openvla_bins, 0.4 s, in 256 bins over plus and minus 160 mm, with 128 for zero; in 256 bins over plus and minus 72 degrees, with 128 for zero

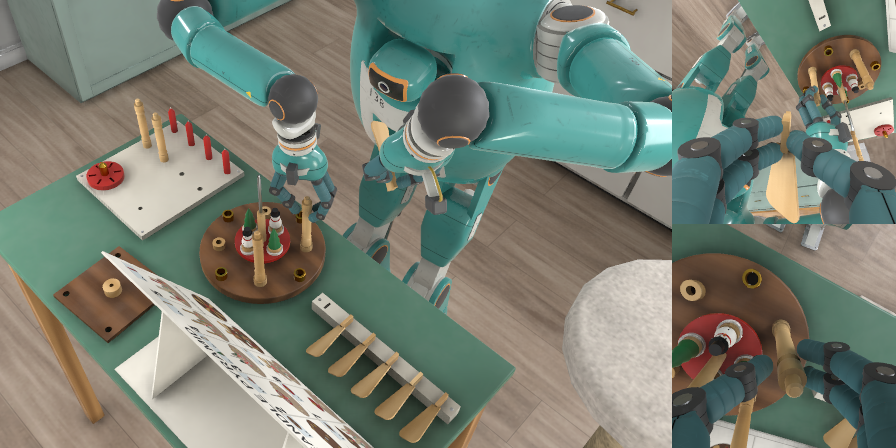R -54 -27 1171, 4 67 75, 96 17 -20, 18, tips 0 -17 145, 12 18 146, -12 18 146. L 79 -67 917, -17 20 96, -96 17 -21, 1, tips 0 10 145, 12 -8 146, -12 -8 147. Base. Camera 976, 4 -66 -75

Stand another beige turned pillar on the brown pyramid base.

127 125 125 128 128 128 64 128 128 128 128 127 128 128 127 128 128 128 128 128 128 128 0 128 128 128 128 128 128 128 128 128 128 128 128
